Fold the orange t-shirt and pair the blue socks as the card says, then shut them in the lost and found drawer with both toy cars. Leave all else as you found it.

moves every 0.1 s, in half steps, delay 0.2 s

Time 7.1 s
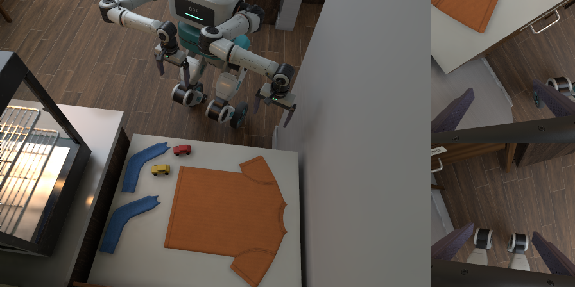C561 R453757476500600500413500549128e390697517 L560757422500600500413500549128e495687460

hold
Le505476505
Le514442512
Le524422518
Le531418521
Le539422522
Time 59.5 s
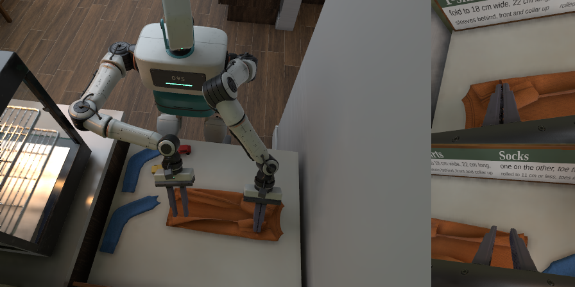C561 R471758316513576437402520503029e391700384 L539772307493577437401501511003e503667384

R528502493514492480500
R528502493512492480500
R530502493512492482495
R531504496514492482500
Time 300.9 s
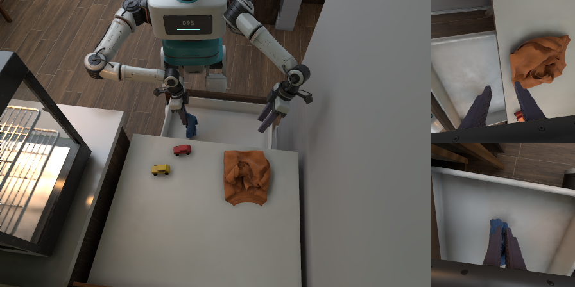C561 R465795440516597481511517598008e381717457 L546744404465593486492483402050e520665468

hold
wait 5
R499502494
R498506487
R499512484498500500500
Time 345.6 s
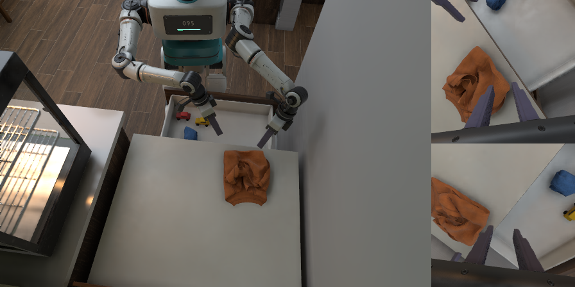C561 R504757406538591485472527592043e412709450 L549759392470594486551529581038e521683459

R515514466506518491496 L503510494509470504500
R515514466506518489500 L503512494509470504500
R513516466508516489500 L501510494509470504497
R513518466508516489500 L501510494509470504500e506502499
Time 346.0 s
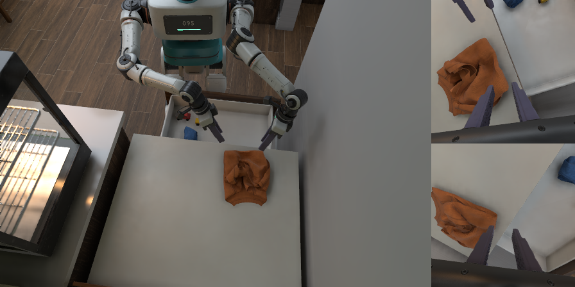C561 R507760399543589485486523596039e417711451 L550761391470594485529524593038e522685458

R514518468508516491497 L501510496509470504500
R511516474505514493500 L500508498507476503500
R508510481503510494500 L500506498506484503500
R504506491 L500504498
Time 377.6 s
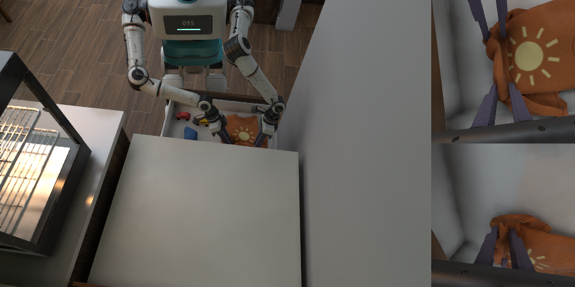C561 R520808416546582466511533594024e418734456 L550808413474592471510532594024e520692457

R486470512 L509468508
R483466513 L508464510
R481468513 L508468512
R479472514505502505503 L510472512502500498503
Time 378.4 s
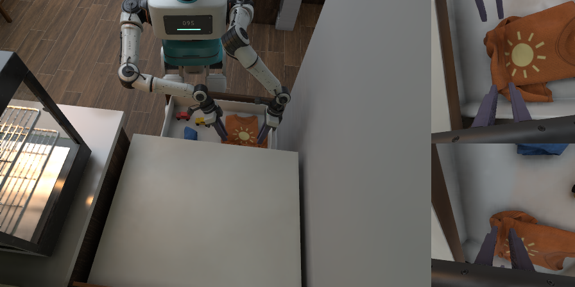C561 R512796423541587472511526596032e411726453 L554796418478594475510528596024e516684459

R476486520518504512500 L513486519516498489500e480494506
R478492520518502512503 L512492521516498489505e491488506
R476500518518502514500 L512496521516498489500e497486506
R477504516516502513504 L514500521514500488505e499490504
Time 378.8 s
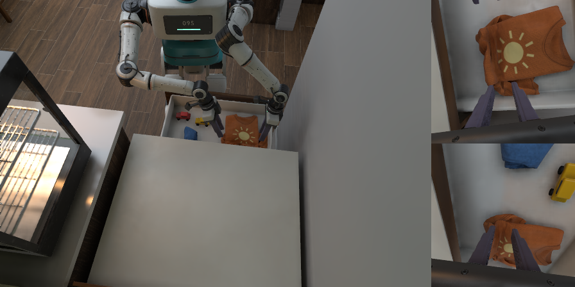C561 R507793427533593483511514598039e412722452 L557793423487598487511515598042e512683461

R477508516516500511500 L518504522514500488500e504494501
R481510515516500511500 L517506519514500490503e504500499
R486510512513500508500 L514504513512500492500
R493506507507500505500 L508504510
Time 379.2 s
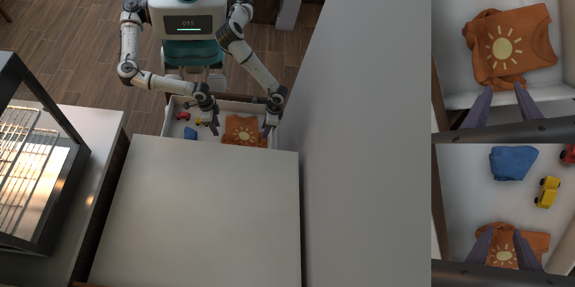C561 R503794430525597493511504599043e413722452 L560793427494600496511504599050e512681461

R496504501 L503502505502500498500
hold
hold
hold
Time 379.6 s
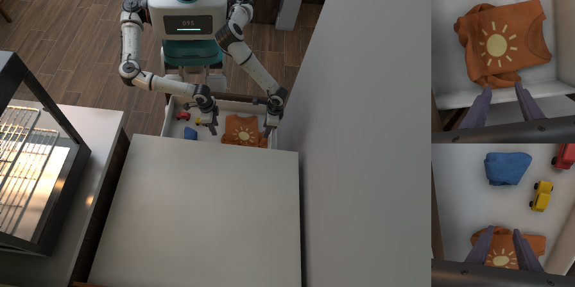C561 R501795431522598498511500599043e414722452 L561794428497600500511500599050e512682461

R500502500 L500502498500500500503
R500506498 L503506496
R498510498 L503510496500500500509
R500510498 L503510496
R501510496 L503510494
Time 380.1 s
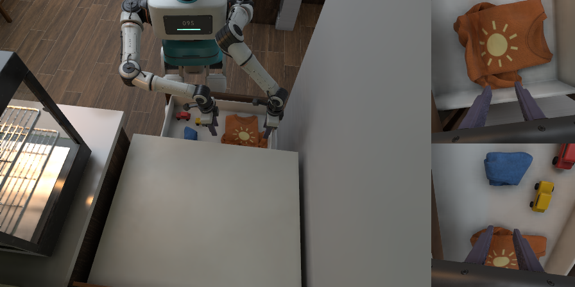C561 R501796431522598498511500599043e414722452 L562795428497600501511500599053e513683460

R501510496 L503510494
R500510498 L503512496
R500510498 L503510496498500498506
R500510498 L501510496
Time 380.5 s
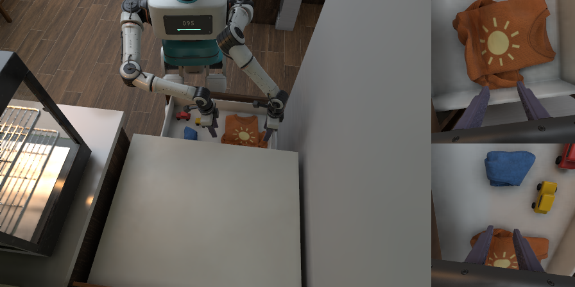C561 R501799430522598498511500599043e415724452 L562797427497600501511500599059e514685459

R502510498 L501510496
R502510498 L503512496
R502510498498500500497 L502512498500500500506
R500510498 L502510498
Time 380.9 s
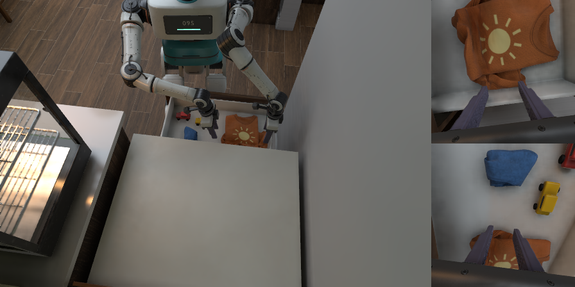C561 R502801430522598498511500599043e415725453 L563799426498600500511500599065e514686459

R500510498 L502510498
R500510498 L502510498
R502510498 L500512498
R502512498 L500512498
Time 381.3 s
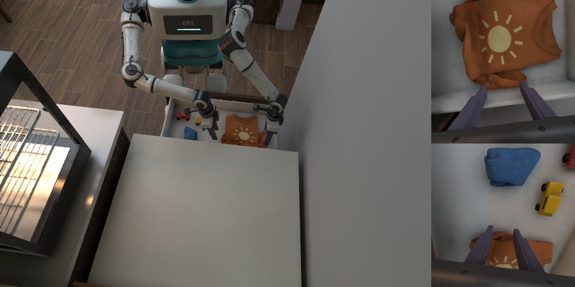C561 R502803429522598497511500599040e416726453 L563802426498600500511500599071e515688458

R502512498 L500512498
R500510498500500498500 L500510500
R500510498 L500510500
R500510498 L502512500
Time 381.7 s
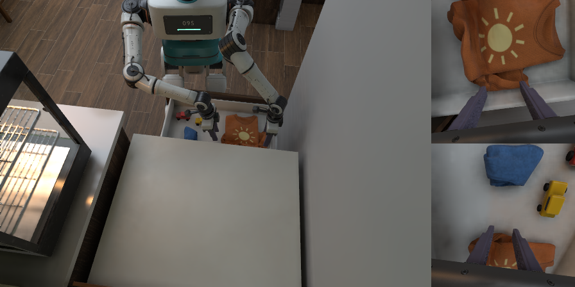C561 R502805429522597497510500599040e416727453 L563805425498600500511500599071e516690458

R502510500 L502512500
R502510500 L500512500
R502510498 L500510498
R502510498 L500510498
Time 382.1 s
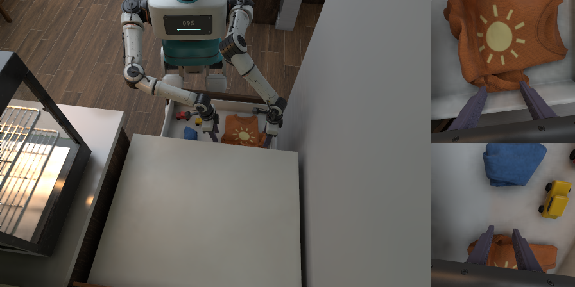C561 R503808429523597497511500599040e417728454 L563807426498600500511500599071e516692457

R502510500 L500512500
R502510500 L500512502
R502510500 L500512500
R502510500 L500510500
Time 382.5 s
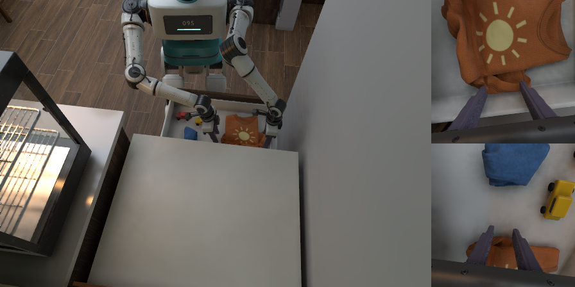C561 R503810429523597497511500599040e418730454 L563810425498600500511500599071e517694457

R502512500 L500510500
R502512500 L500512500
R502510498 L500512500
R502506498 L500508500
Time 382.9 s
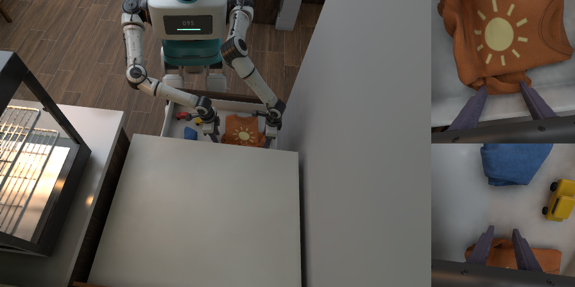C561 R503812429523597497511500599040e418730455 L563812425498600500511500599071e517695457

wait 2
R500500500
hold
L500502500
R504502501 L498504500
R506502499 L494504501501498504500
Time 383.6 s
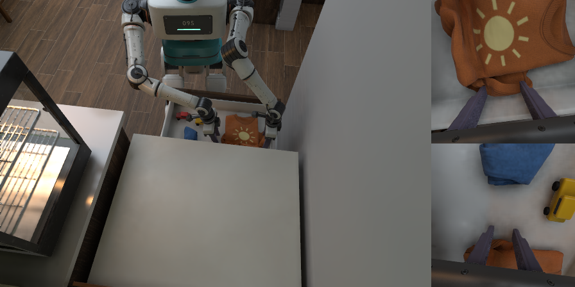C561 R504813429523597497511500599040e419731455 L563813425498600500511500599071e518696456

R508502500 L492504500501498506500
R510500500 L491504502501500506500
R512500500 L489502502500500508500
R510500500 L490502500500500508500
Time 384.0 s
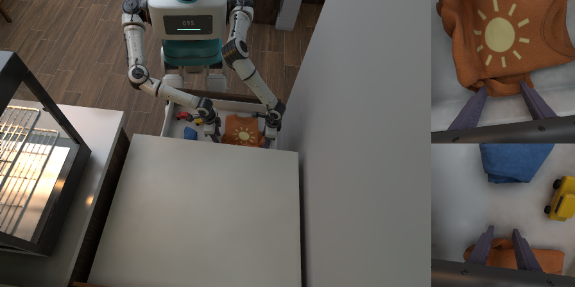C561 R505814429523597497511500599040e420731455 L562814426495600501510500599071e519696456

R511500498 L490502500500500508500
R511500498 L487502502500500508500
R510500500 L487500502500500508500
R510500500 L488500500500500510500e504508499
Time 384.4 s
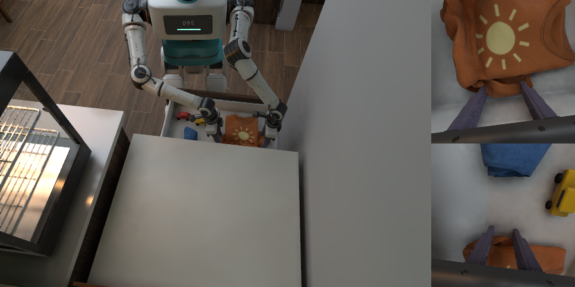C561 R507814429523597497511500599040e423731456 L560814426490599501510500599071e521696456

R511500498 L490502500500500510500e504510499
R511500498 L489502502500500508500e502510498
R510500500 L487500502500500508500e500512498
R510500500 L487500502500500508500e500512498
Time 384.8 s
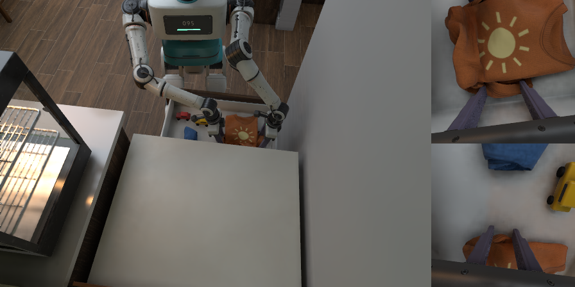C561 R510813428523597498511500599040e426732456 L558814426482598502510500599071e522698456

R511500498 L488500500500500508500e502510498
R511500498 L490500500501500506500e504506499
R506502499 L494502501501500504500e504506499
R504500499 L496500501
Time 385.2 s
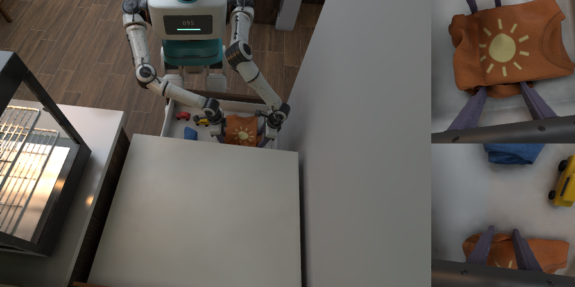C561 R512813428523597498511500599040e429732457 L555813426477597502510500599071e522700455

L498500500500500502500
R500500500
L500502500
hold
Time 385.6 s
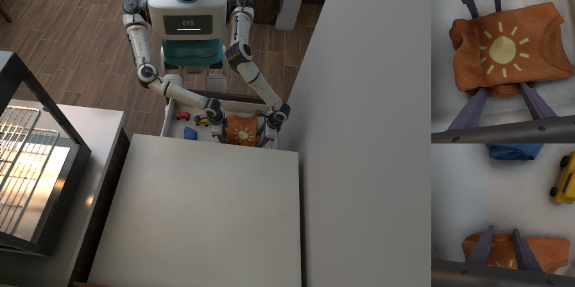C561 R513814428523597497511500599040e429732457 L554813426475597503510500599071e522700455

hold
R496500499 L500498500
R492498500500502502500 L500494500
R489492502 L502488498
R486486501 L504480499500500500495
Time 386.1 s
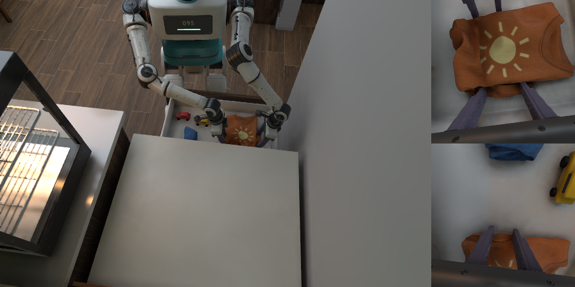C561 R512814428523597497511500599040e429732457 L554813426475597503510500599071e523700455

R484478499500500498500 L508472500498500500500
R486470501498498498500 L513466498496502497490
R485460503494500497500 L514462499494500497500
R486454501495500495500 L510456500494500497491
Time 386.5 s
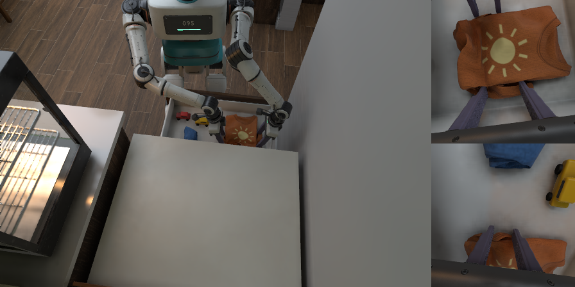C561 R510810428523597497511501599040e425730455 L555809426475597502510501599066e522697456

R487450502493500495500 L506452499493500497500
R489446504491500494500 L503450496490500498491
R493442505489498492500 L499446496490500500500
R493440503489498492500 L497444495490500500496
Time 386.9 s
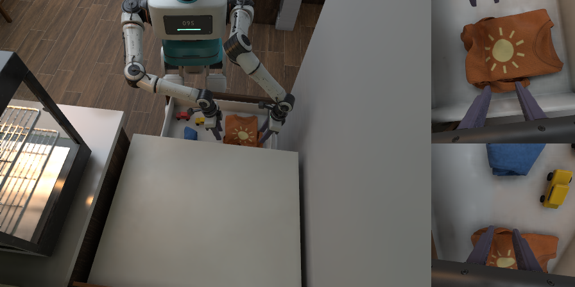C561 R506801428526596492511505599040e417725453 L558800426477597497511505599052e520690457

R495450503491500494500 L496454497492500499500
R497466504493500497500 L498468500494500499500
R500484502 L498486500
R500494500 L500496498
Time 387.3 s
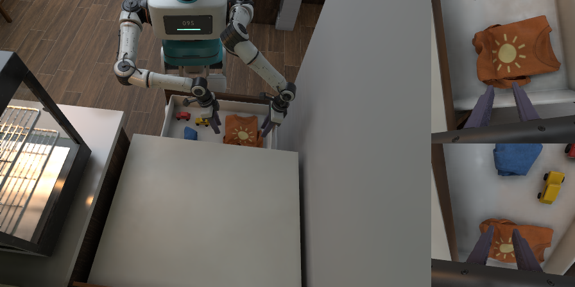C561 R505788430531594484511513598040e409719451 L557788425478597489511513599039e516680461

hold
L500500500
hold
R502500500500508498500 L500498500498508500500
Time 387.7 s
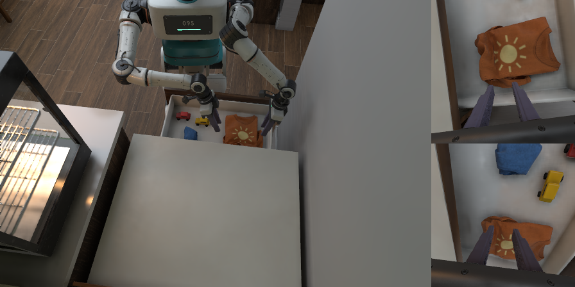C561 R505786430532593483511514598040e409718451 L557786425478597489511514598039e516680461

R502498500503516496497 L500496500496516499500
R504494501503524494500 L498494500494524499500
R506492499503530493500 L498494500492530499497
R507492497503534493500 L498494498492532499500
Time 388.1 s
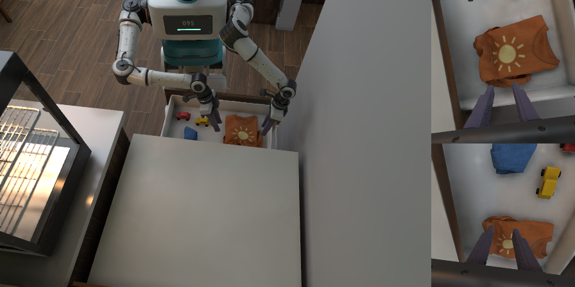C561 R505786430532593482519513597040e409719451 L557786425478597488519516597039e516679461

R507492495503534493496 L496494497492532499500e510490502
R509492496501534492500 L497494495493532497500
R511492496501534492500 L497494495493532497497
R511494496503532493500 L495494495492534499500
